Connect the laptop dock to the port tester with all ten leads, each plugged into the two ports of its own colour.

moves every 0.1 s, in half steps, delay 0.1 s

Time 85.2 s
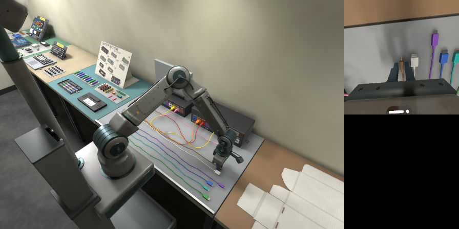C541 R563721397500600500433500426017e506605431

hold
R500504500500500500483
hold
hold
hold
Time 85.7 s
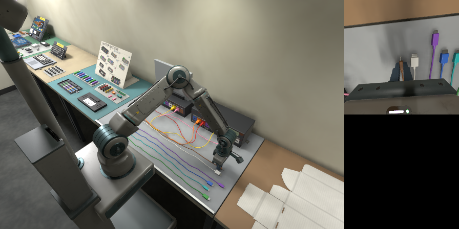C541 R563721397501600500433501425009e506605431

R500492500499498501500
R500472500499494501500
R500456500500484500500
R499450501500472500500
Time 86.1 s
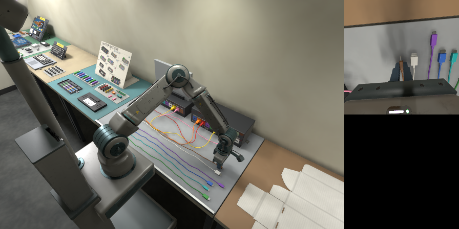C541 R563717397500600500437500422009e505602431

R500452508501464501500
R502454517501462501500
R502458523500462500500
R502466531500462500500e477480508
